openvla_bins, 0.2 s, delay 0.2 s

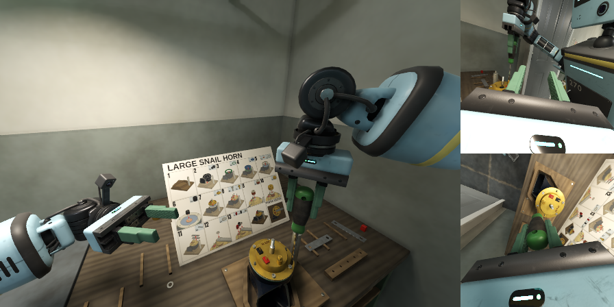R 141 105 321, 0 94 35, -87 -17 46, 32. L -124 127 298, 93 -9 -35, -30 33 -90, 46. Base. Camera 470, 0 -94 -34

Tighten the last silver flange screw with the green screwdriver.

128 128 128 130 53 101 0 128 128 128 128 128 128 107 128 128 128
